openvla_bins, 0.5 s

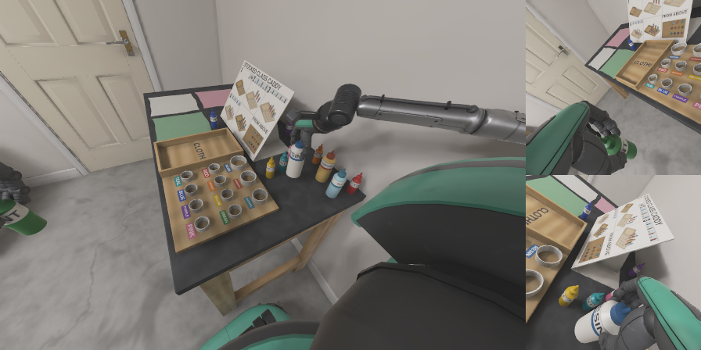R 116 -80 566, -6 69 72, -24 -71 67, 45, tips 15 19 124, 21 78 125, 4 79 125, -12 73 122, -27 75 110. L -377 48 255, -7 69 72, 16 72 -68, 24, tips 15 -26 125, 21 -64 126, 4 -65 125, -12 -59 122, -28 -61 109. Base. Head -35 40. Camera 486, 7 -70 -71

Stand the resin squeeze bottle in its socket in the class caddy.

115 84 89 127 129 131 80 128 128 128 128 128 128 128 128 128 128 128 128 128 128 128 128 128 128 128 128 128 24 128 128 128 128 128 128 128 128 128 128 128 128 128 128 128 128 128 128 128 128
